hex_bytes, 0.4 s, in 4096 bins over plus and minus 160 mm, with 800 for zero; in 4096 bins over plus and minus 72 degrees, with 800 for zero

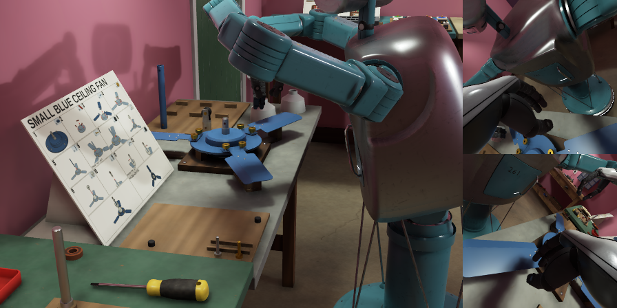R 69 504 1732, 0 100 0, 4 0 -100, 24, tips 15 27 125, 24 66 126, 6 66 125. L 77 383 1407, -1 100 0, -88 -1 -47, 24, tips 15 -27 124, 24 -67 125, 7 -66 126. Base. Camera 616, -1 36 93, 100 2 0

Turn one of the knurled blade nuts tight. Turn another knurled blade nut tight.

7A297B81A7FC7FC59DBF78008008008008008008008008006E28127AA8057FC3D5C08800800800800800800800800800800800800
